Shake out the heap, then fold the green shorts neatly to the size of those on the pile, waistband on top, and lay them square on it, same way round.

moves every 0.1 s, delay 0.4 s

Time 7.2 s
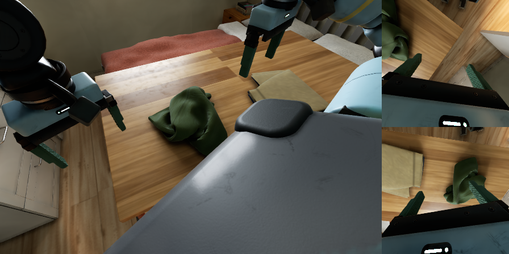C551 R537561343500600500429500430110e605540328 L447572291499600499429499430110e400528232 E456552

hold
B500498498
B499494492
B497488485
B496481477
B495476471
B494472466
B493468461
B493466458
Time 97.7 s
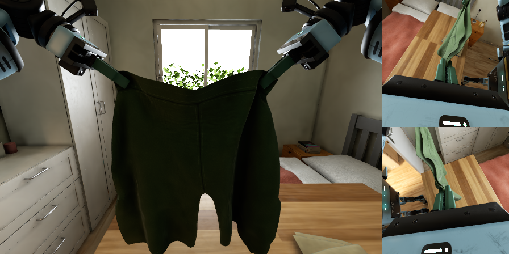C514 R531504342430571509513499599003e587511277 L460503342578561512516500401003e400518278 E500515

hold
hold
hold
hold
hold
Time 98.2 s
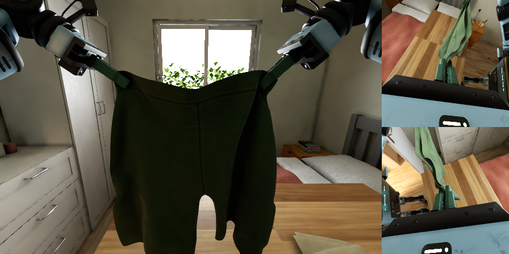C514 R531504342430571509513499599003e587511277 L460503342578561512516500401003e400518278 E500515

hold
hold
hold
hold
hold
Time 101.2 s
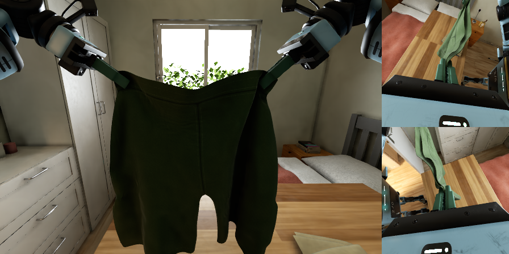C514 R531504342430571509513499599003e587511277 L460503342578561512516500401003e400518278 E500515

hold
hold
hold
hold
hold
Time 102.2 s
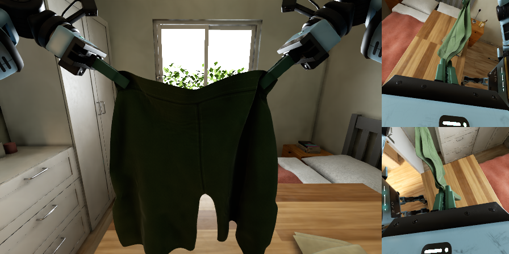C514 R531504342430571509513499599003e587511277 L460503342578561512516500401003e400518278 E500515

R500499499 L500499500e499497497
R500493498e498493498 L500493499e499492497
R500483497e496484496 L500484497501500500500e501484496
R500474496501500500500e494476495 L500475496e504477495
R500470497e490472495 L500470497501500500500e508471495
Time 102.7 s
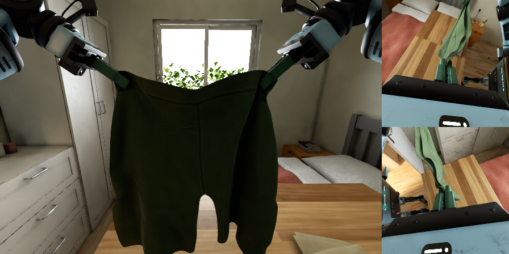C514 R531504342430571509513499599003e587511277 L460503342578561512516500401003e400518278 E500515

R501469498501500500500e487471495 L500469498501500500500e510470494
R500474499e488473495 L500474499e509472494
R500478499e488475495 L500478500e508474494
R500481500e486477496 L500481500e509476495
R500485502e483479497 L500486502e510479495
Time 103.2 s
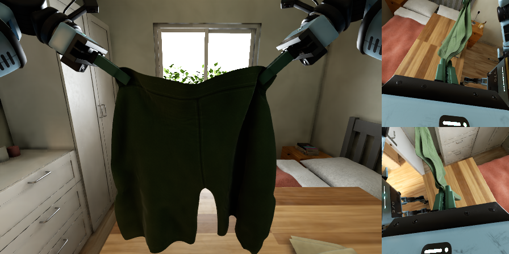C514 R531502345430570510513498599003e584511279 L460501344578561513516502401003e402518280 E500515

R500494504499500500500e484484498 L500494505499500500500e509483497
R500503506498500500500e488494500 L500504506498500500500e507492500
hold
R500503502 L500503502
hold
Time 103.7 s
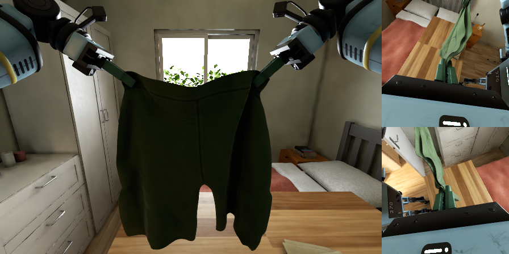C514 R531505353430570510513498599003e577511285 L460504353578561513516502401003e407517285 E500515

hold
hold
hold
hold
B501500500
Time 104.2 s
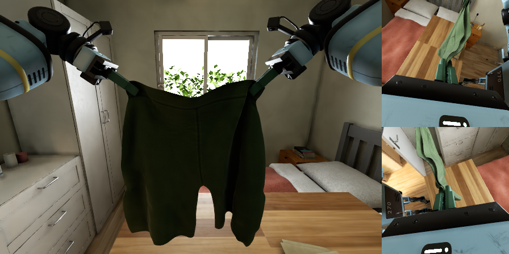C514 R531509357430571509513500599003e573513287 L460508356578561512516500401003e409518287 E500515

B510501500
B524503500
B539505500
B546505501
B543505501
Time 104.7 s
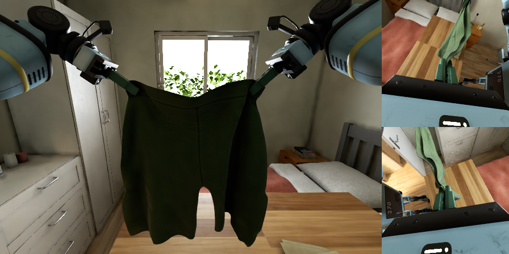C514 R531509357430571509513500599003e573512287 L460508356578561512516500401003e409518287 E500515

B532504500
B515502500
hold
hold
hold
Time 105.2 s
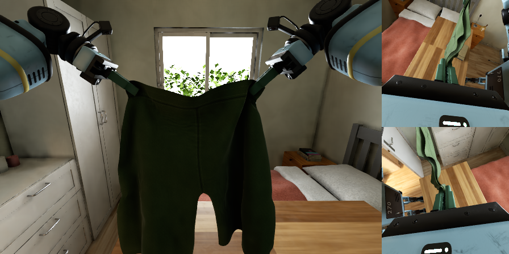C514 R531510357430571509513501599003e574512283 L460509356578561512516499401003e409518283 E500515

hold
hold
hold
hold
hold
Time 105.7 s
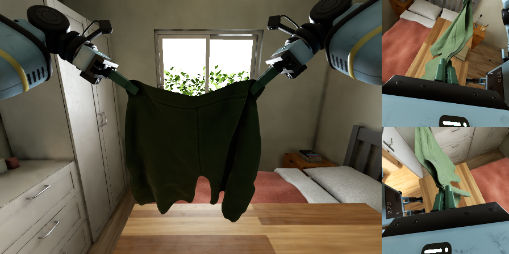C514 R531509357430571510513499599003e573512288 L460508356578561513516500401003e408518287 E500515

hold
L500500501
hold
hold
hold
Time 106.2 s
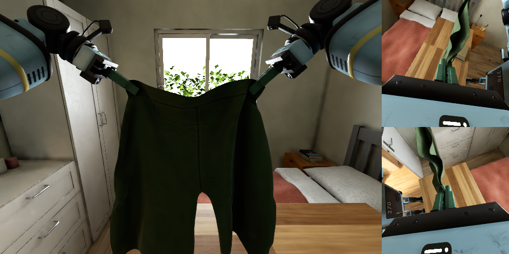C514 R531509357430571509513500599003e573512288 L460508356578561513516500401003e409518287 E500515

hold
hold
hold
hold
hold
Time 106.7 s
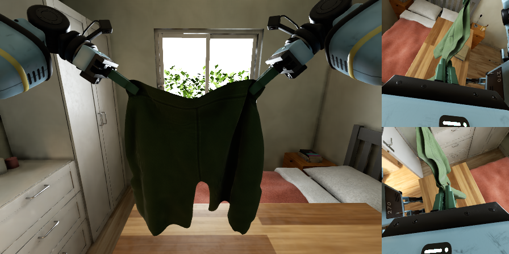C514 R531509357430571509513500599003e573512287 L460508356578561513516500401003e409518287 E500515

hold
hold
hold
hold
hold
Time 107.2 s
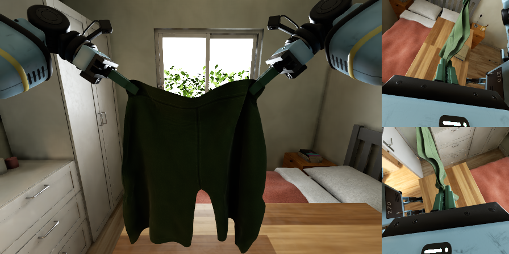C514 R531509357430571509513500599003e573512287 L460508356578561513516500401003e409518287 E500515

hold
hold
hold
hold
hold
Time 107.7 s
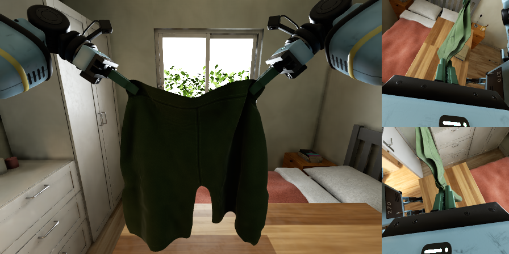C514 R531509357430571509513500599003e573512287 L460508356578561513516500401003e409518287 E500515

hold
hold
hold
hold
hold
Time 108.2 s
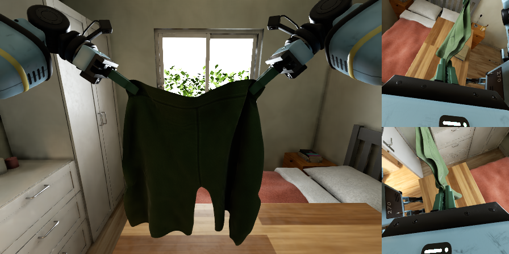C514 R531509357430571509513500599003e573512287 L460508356578561513516500401003e409518287 E500515

hold
hold
hold
hold
hold
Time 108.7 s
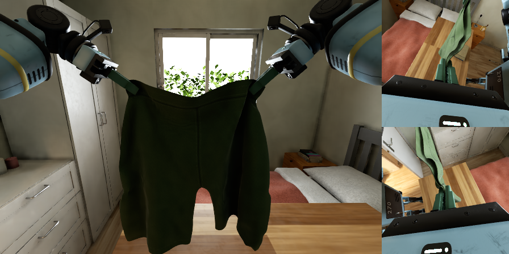C514 R531509357430571509513500599003e573512287 L460508356578561513516500401003e409518287 E500515

hold
hold
hold
hold
hold
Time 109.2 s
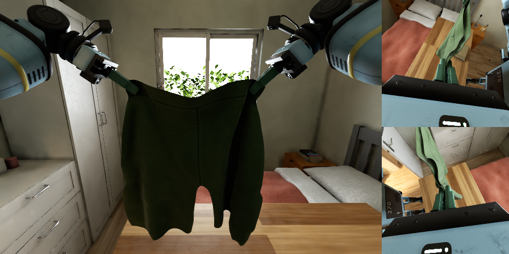C514 R531509357430571509513500599003e573512287 L460508356578561513516500401003e409518287 E500515

hold
hold
hold
hold
hold
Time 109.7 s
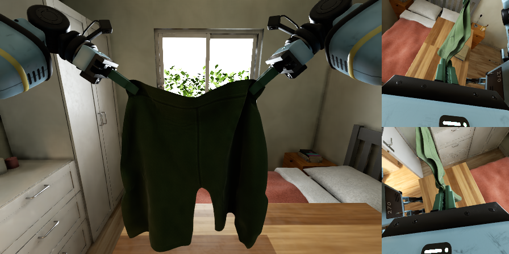C514 R531509357430571509513500599003e573512287 L460508356578561513516500401003e409518287 E500515

hold
hold
hold
hold
hold
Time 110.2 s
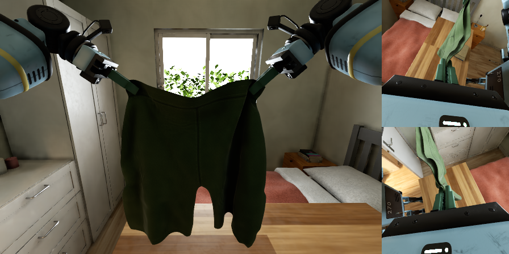C514 R531509357430571509513500599003e573512287 L460508356578561513516500401003e409518287 E500515

hold
hold
hold
hold
hold
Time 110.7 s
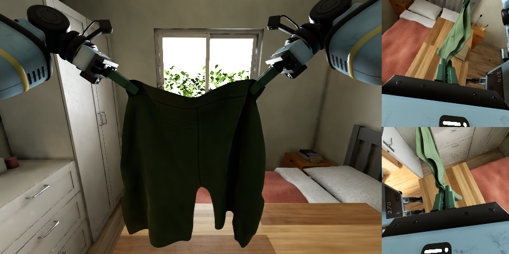C514 R531509357430571509513500599003e573512287 L460508356578561513516500401003e409518287 E500515

hold
hold
hold
hold
hold
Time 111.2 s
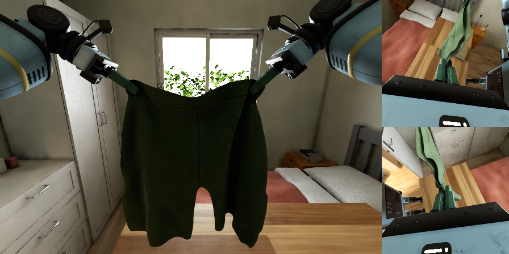C514 R531509357430571509513500599003e573512287 L460508356578561513516500401003e409518287 E500515

hold
hold
hold
hold
hold
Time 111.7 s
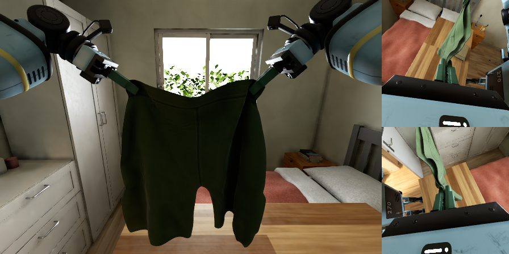C514 R531509357430571509513500599003e573512287 L460508356578561513516500401003e409518287 E500515

hold
hold
hold
hold
hold
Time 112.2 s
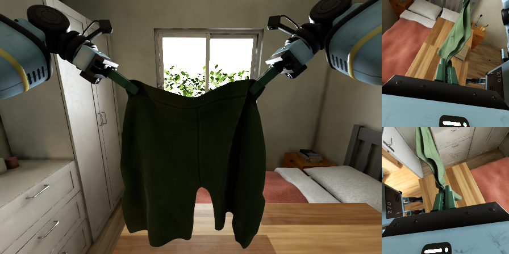C514 R531509357430571509513500599003e573512287 L460508356578561513516500401003e409518287 E500515

hold
hold
hold
hold
hold
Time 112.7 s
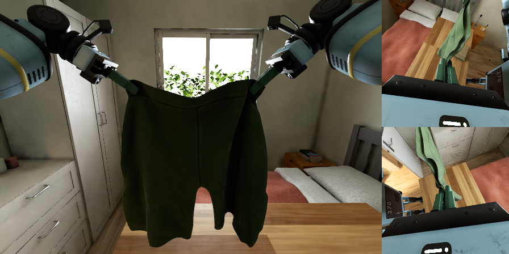C514 R531509357430571509513500599003e573512287 L460508356578561513516500401003e409518287 E500515

hold
hold
hold
hold
hold
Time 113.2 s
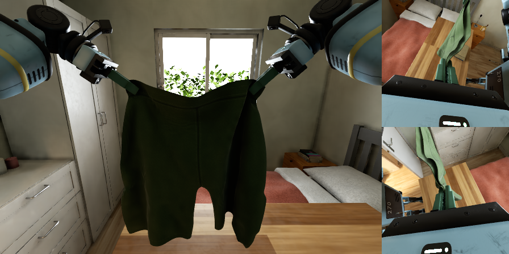C514 R531509357430571509513500599003e573512287 L460508356578561513516500401003e409518287 E500515

hold
hold
hold
hold
hold
hold
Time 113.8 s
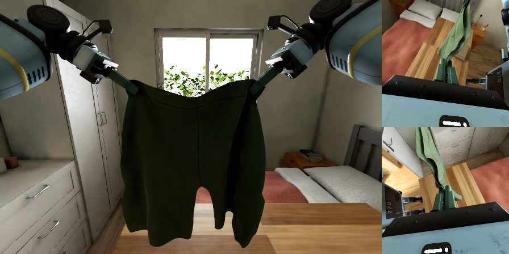C514 R531509357430571509513500599003e573512287 L460508356578561513516500401003e409518287 E500515

hold
hold
hold
hold
hold
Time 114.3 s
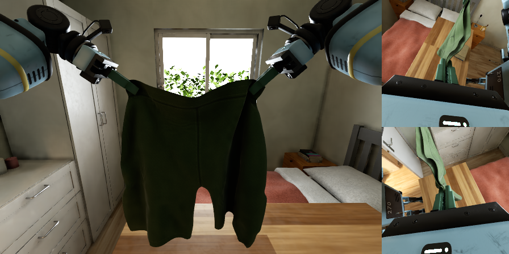C514 R531509357430571509513500599003e573512287 L460508356578561513516500401003e409518287 E500515

hold
hold
hold
hold
hold
hold
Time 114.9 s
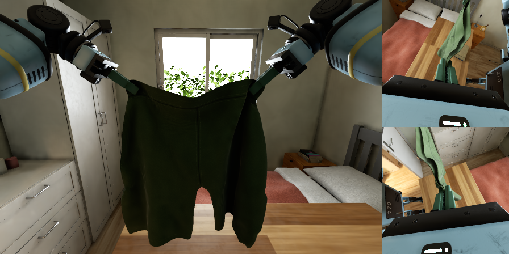C514 R531509357430571509513500599003e573512287 L460508356578561513516500401003e409518287 E500515

hold
hold
hold
R501503499501499498500 L499503499501501501500
R503507499502498495500 L498506498503502501500
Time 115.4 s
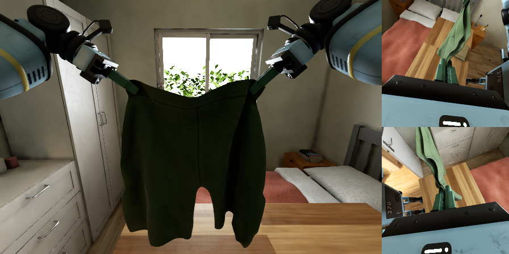C514 R531509357430571509513500599003e573512287 L460508356578561513516500401003e409518287 E500515

R504509498503498494500 L497508498503503501500
R504509498503497493500 L497509498504504502500
R505510498504497493500 L498509498504504502500
R505511498504497492500 L497510498504503502500
R506511498504497492500 L496511498504503502500
R504510498503497492500 L497510498504504502500
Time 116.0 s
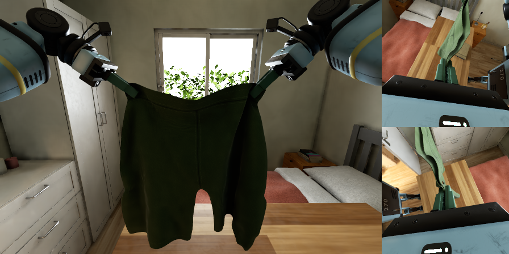C514 R532511357434574510511496599003e577513287 L459510356577562512513503401003e406520287 E500515

R505510498503497493500 L497509498504504502500
R505509498503497493500 L497509498504504502500
R505508499503498494500 L498509498504503502500
R504507499503498495500 L498507498503502502500
R502504499502499497500 L498504499502501501500
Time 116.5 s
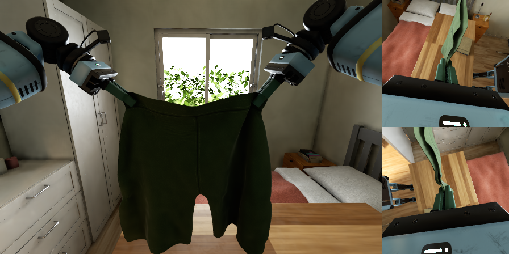C514 R535517356445582512504488599003e582513286 L458516355576564512506511401003e401523286 E500515

hold
hold
L500499500
hold
hold
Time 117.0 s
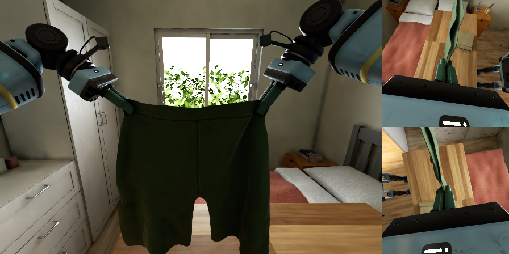C514 R537521355452587515499483599003e585513285 L457520354574566512501517401003e397525286 E500515

hold
hold
E500511
E500533
E500555
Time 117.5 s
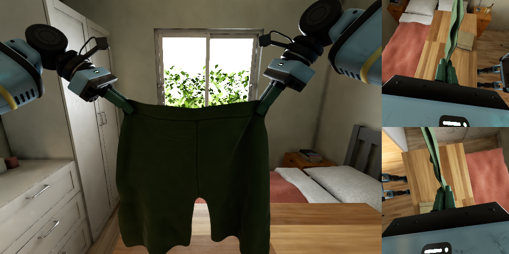C514 R537521355453587515499483599003e585513285 L457520354574566513501517402003e397526286 E500515

E500560
E500544
hold
hold
hold
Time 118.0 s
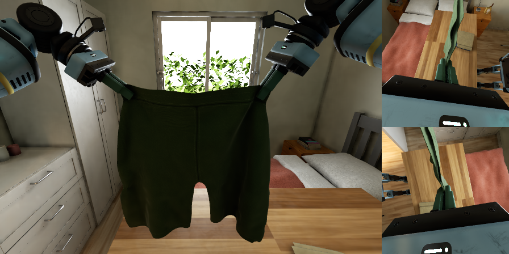C520 R537519355453587515499483599003e585511284 L457517354574566513501517402003e397523286 E500521

hold
hold
hold
hold
hold
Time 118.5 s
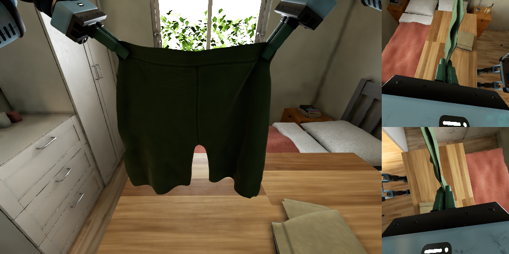C529 R537515355453587515499483599003e585507285 L457513354574566513501517402003e397519286 E500530

hold
hold
hold
hold
hold
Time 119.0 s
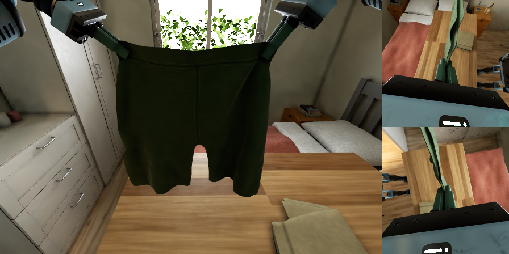C529 R537515355453587515499483599003e585507285 L457513354574566513501517402003e397519286 E500530

hold
hold
hold
hold
hold
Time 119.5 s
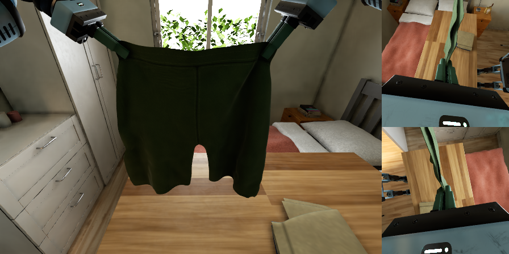C529 R537515355453587515499483599003e585507285 L457513354574566513501517402003e397519286 E500530

hold
hold
hold
hold
hold
hold
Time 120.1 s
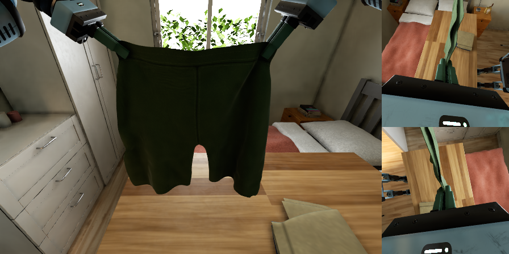C529 R537515355453587515499483599003e585507285 L457513354574566513501517402003e397519286 E500530

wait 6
R500517494 L500517494
R501534489e537513491 L500534487e468520490
R501543486500500500500 L499543484
R500541484 L499540483500501500500
R500521490 L499520489
R501483501 L499483501
R501454509 L500455510
R501452511 L500453511
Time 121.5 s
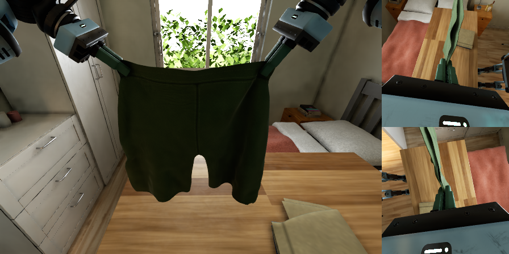C529 R537526351453587515500483598003e597511282 L457525350574566513502518402003e387526283 E500530

R501487504e489492500 L500488503
R500528494 L499528494e479515492
R501550489 L498550489e468527490
R500537492 L499536491e478520492
R501500504 L500500504e503500502
